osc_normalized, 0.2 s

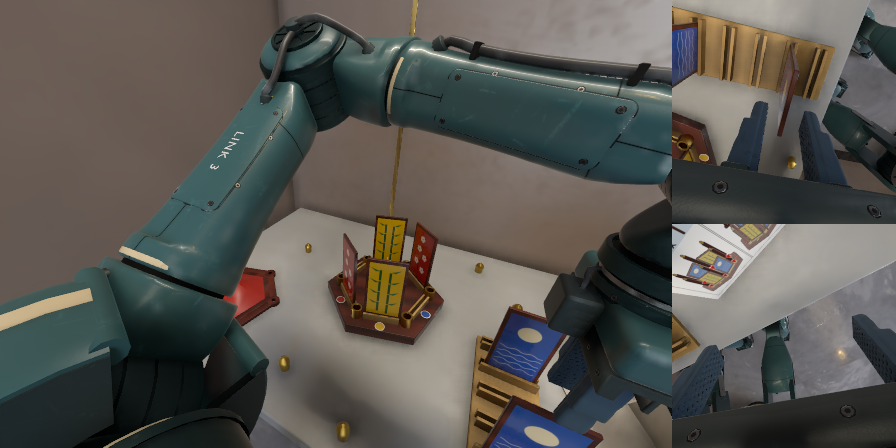R 341 -230 178, 0 0 -100, 0 -100 0, 110. L 333 5 183, 0 1 -100, -96 -27 0, 28. Base. Head 45 29. Camera 94 64 431, 62 62 -49, 71 -71 0

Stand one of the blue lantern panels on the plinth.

[0.000, 0.000, 0.000, 0.000, 0.000, 0.000, -1.00, -0.006, -0.001, -0.025, 0.000, 0.000, 0.000, 0.48, 0.000, 0.000, 0.000, 0.000, 0.000]
